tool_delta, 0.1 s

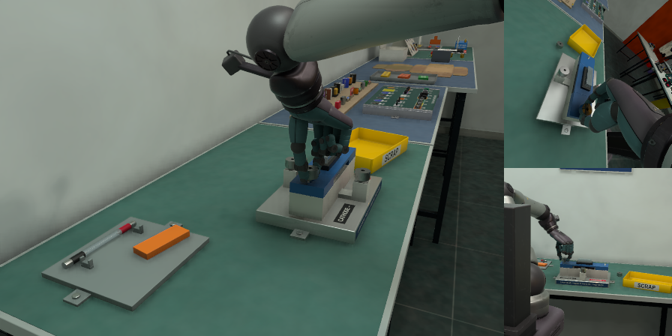R 94 244 618, 0 100 0, 65 0 76, 10, tips 15 29 124, 15 63 125, 6 44 71, -10 40 63, -21 40 57. Camera 346, 0 36 93, 100 0 0

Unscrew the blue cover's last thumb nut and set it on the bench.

R500500499500500500490t502519494i503480493m500500496r500500497l500500498
